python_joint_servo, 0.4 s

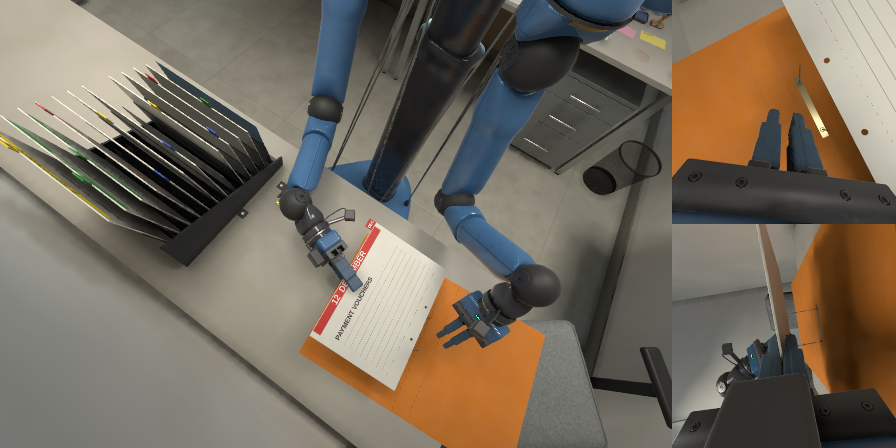R joints -32 19 83 70 -53 19, 513 255 105, 14 98 -13, 3 -14 -99, 6. L joints 48 11 122 25 -108 122, 445 483 81, 53 -2 -85, -34 -92 -20, 13. Torso joints 607. Base. Camera 681 260 760, -34 -19 -92, -69 71 11
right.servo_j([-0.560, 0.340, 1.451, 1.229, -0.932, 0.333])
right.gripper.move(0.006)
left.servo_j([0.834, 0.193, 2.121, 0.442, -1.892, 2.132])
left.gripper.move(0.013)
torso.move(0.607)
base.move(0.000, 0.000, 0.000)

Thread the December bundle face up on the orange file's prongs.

right.servo_j([-0.568, 0.346, 1.440, 1.239, -0.925, 0.324])
right.gripper.move(0.000)
